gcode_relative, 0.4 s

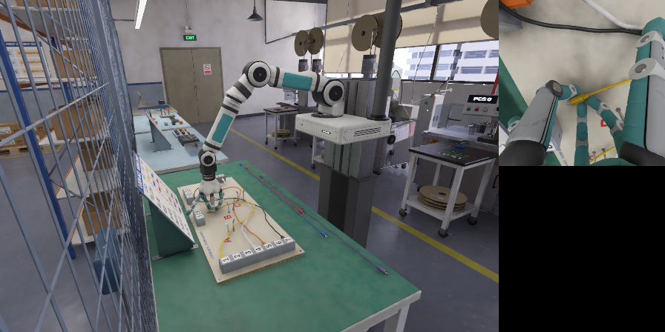R 634 -75 831, 0 0 -100, -48 88 0, 21, tips 0 -19 147, 111 -36 131, 11 15 147, -11 15 147, -111 -36 131. Base. Camera 883 987 1443, -36 -86 -36, -92 40 -4

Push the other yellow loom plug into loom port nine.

G91 G1 X1.4 Y-2.3 Z-6.0 A0.0 B0.0 C0.0 S21.2
M100 (middle) 0.9 0.6 -0.1
